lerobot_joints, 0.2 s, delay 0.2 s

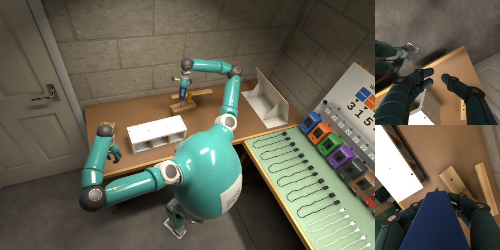R joints 138 84 -92 111 120 -95 106, 420 -240 259, 1 0 -100, 64 -77 1, 35, tips 0 -26 145, 12 25 147, -12 27 146. L joints 140 106 -106 127 -69 90 79, 358 337 177, 1 0 -100, 84 54 1, 14, tips 0 16 146, 12 -15 147, -12 -15 147. Torso joints 432. Base. Camera -257 578 1234, 38 -52 -77, -71 -69 12
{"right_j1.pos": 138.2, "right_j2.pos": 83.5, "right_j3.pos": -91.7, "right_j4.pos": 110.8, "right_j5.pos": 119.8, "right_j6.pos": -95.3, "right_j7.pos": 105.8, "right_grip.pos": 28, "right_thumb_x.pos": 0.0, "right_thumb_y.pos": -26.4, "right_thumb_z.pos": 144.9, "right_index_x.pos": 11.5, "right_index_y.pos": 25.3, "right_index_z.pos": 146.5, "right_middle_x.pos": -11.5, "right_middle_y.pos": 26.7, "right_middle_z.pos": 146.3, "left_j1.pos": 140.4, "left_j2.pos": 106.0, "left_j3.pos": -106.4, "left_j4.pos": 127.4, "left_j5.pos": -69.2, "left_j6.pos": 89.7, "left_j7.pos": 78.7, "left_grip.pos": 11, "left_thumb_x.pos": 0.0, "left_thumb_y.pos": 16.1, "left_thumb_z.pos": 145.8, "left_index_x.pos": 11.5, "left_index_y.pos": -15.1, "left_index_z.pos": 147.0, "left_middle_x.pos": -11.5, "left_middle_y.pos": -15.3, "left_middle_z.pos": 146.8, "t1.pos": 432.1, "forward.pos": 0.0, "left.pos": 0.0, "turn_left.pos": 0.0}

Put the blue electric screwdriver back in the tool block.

{"right_j1.pos": 138.0, "right_j2.pos": 83.1, "right_j3.pos": -97.4, "right_j4.pos": 107.6, "right_j5.pos": 117.1, "right_j6.pos": -92.1, "right_j7.pos": 129.2, "right_grip.pos": 16, "right_thumb_x.pos": 0.0, "right_thumb_y.pos": 8.6, "right_thumb_z.pos": 127.5, "right_index_x.pos": 11.5, "right_index_y.pos": -2.6, "right_index_z.pos": 135.2, "right_middle_x.pos": -11.5, "right_middle_y.pos": -3.3, "right_middle_z.pos": 134.3, "left_j1.pos": 140.4, "left_j2.pos": 106.0, "left_j3.pos": -106.5, "left_j4.pos": 127.4, "left_j5.pos": -69.2, "left_j6.pos": 89.7, "left_j7.pos": 78.7, "left_grip.pos": 11, "left_thumb_x.pos": 0.0, "left_thumb_y.pos": 16.0, "left_thumb_z.pos": 145.9, "left_index_x.pos": 11.5, "left_index_y.pos": -15.1, "left_index_z.pos": 147.1, "left_middle_x.pos": -11.5, "left_middle_y.pos": -14.8, "left_middle_z.pos": 146.3, "t1.pos": 432.3, "forward.pos": 0.0, "left.pos": 0.2, "turn_left.pos": 0.0}
